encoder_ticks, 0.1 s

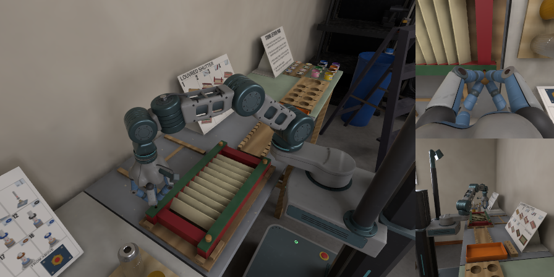R joints -4 -54 46 55 1 78 14, 492 437 107, 0 0 -100, 72 69 0, 11, tips 0 -15 156, 15 0 156, 0 16 157, -15 0 157. Torso joints 584. Base. Camera 84 774 696, 43 -68 -59, -84 -54 1
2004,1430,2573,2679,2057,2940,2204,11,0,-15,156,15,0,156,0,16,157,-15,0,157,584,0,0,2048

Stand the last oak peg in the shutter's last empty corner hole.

2006,1428,2576,2682,2056,2935,2204,0,0,6,144,-19,0,131,0,-20,130,18,0,133,584,0,0,2048
